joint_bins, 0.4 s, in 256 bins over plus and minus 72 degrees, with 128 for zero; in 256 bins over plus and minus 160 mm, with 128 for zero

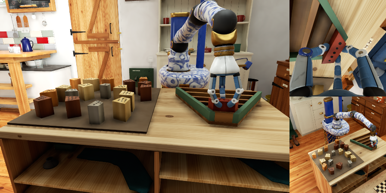R joints -19 60 -17 48 19 65 10, 712 148 78, 15 8 -99, 98 -11 15, 29, tips 0 -33 147, 15 9 147, -15 9 148. Torso joints 480. Base. Camera 1318 -7 285, -94 -17 -30, -17 99 -2

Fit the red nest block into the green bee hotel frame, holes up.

128 128 128 129 128 128 128 81 128 105 133 135 140 129 122 140 129 128 128 128 128
